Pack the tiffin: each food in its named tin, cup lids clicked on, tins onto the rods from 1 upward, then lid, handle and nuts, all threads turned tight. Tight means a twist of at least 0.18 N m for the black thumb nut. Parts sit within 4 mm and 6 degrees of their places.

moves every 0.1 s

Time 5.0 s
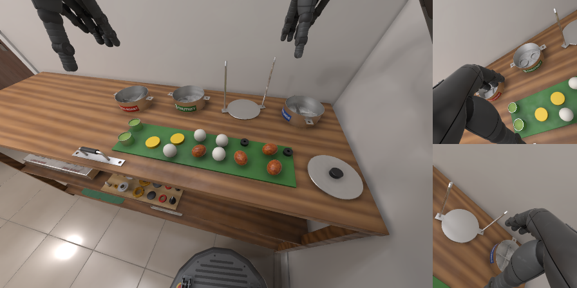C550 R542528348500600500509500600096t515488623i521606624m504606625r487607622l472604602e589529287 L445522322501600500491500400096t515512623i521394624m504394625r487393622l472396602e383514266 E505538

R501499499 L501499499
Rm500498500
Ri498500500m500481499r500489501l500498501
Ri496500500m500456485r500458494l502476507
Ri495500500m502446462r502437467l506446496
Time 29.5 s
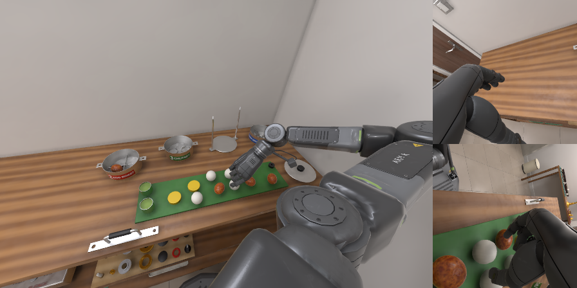C540 R525619337467591524441500420035t515512624i515581625m506544574r491540566l479539560e610546305 L378528258500600501572500430096t515512623i521394624m504394625r487393622l472396602e380535187 E454538

hold
hold
hold
hold
R498499499
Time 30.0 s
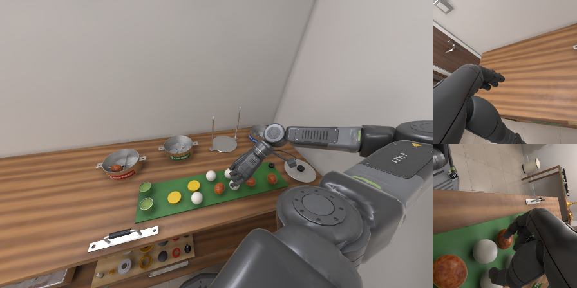C540 R525620337468591524441500420035t515512624i515581625m506544574r491540566l479539560e610546305 L378528258500600501572500430096t515512623i521394624m504394625r487393622l472396602e380535188 E454538

R497499499
hold
hold
hold
R500509500t500498500i500502500
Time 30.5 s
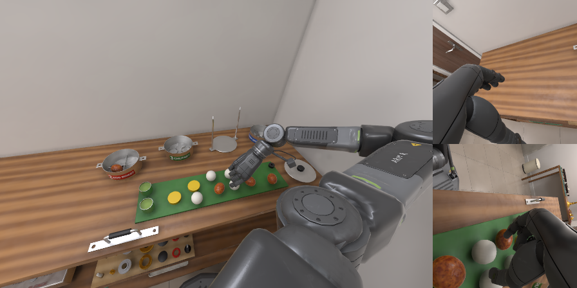C540 R524619337468591524441500420035t515512624i515581625m506544574r491540566l479539560e610546306 L378528258500600501572500430096t515512623i521394624m504394625r487393622l472396602e380535188 E454538

R500519501500499500500
R500522501
R500518500
R499509500
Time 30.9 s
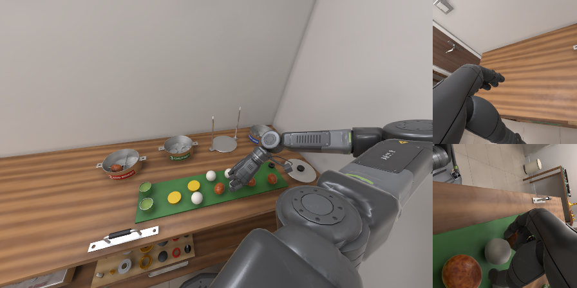C540 R525628337467591524441500419037t515511624i515583625m506544574r491540566l479539560e608547309 L378528258500600501572500430096t515512623i521394624m504394625r487393622l472396602e380535187 E454538

R499502500
hold
hold
Rt500503500i500497500
Rt500506500i500495500
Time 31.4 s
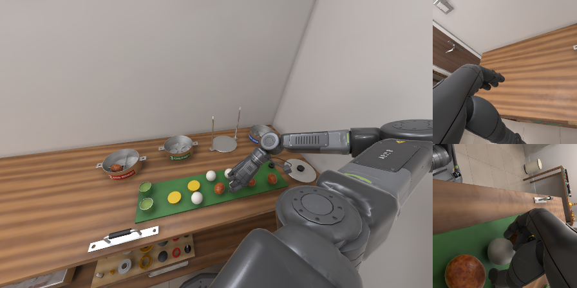C540 R525629337467591524441500419035t515512624i515581625m506544574r491540566l479539560e608548309 L378528258500600501572500430096t515512623i521394624m504394625r487393622l472396602e380535188 E454538

Ri500495500
Rt500504500i500495500
Rt500503500i500495500
Rt500503500i500496500
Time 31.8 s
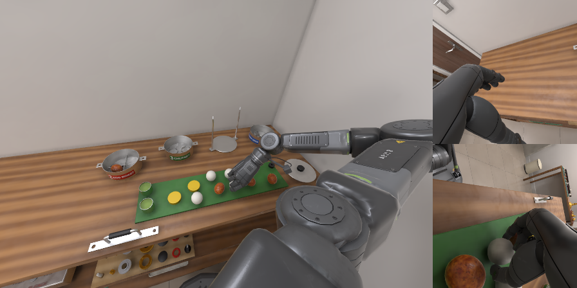C540 R525629337467591524441500419027t515518624i515575625m506544574r491540566l479539560e608548309 L378528258500600501572500430096t515512623i521394624m504394625r487393622l472396602e380535188 E454538

Rt500503500i500496500
Rt500504500i500496500
Ri500496500
Rt500501500i500499500
Rt501505499i501495499m500500498r499500498l500500498
Rm500500497r500500497l500500497
R499498499t500506499i500494499m500500497r500500497
R499489499m500500497r500500497l500500497
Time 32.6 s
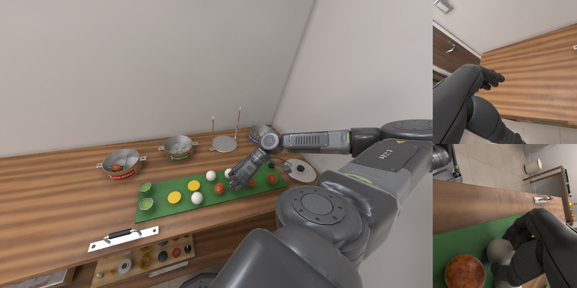C540 R525629337467591524441500419022t515521624i515572625m506544571r490540563l479539557e608547309 L378528258500600501572500430096t515512623i521394624m504394625r487393622l472396602e380535187 E454538

R500479502500501500500m500500497r500500497
R505479510500503500500m500500497r500501498l500501498
R511485521500507500500
R518490535500512500500
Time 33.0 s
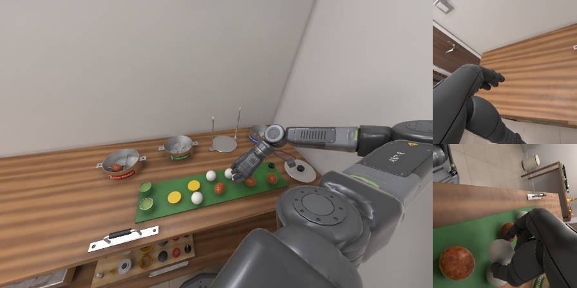C540 R527621342469591526437500422021t515521624i515571625m506544568r490541560l479540555e609546306 L378528258500600501572501430096t515512623i521394624m504394625r487393622l472396602e380535188 E454538

R524492547500517500500m500500498r499501499l500501499
R527493553500521500500
R529493556501524500500
R528493556501526500500
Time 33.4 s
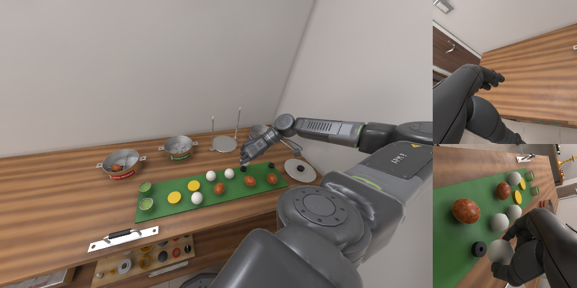C540 R539618364477591534417500444021t515521624i515571625m506544566r490542559l478541554e610547305 L378528258500600501572500430096t515512623i521394624m504394625r487393622l472396602e380535187 E454538

R527493555500528500500
R527493555500530499500
R528493556501530499500
R528493556501530499500
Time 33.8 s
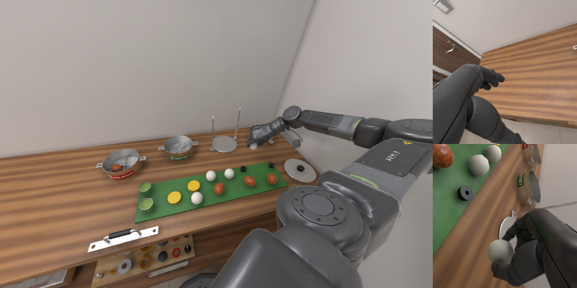C540 R552616388493592540401500484020t515522624i515570625m506544566r490542559l478541554e608547309 L378528258500600501572501430096t515512623i521394624m504394625r487393622l472396602e380535187 E454538

R528493557501530500500
R527492557501528500500
R528492557501527499500
R527493557501524499500
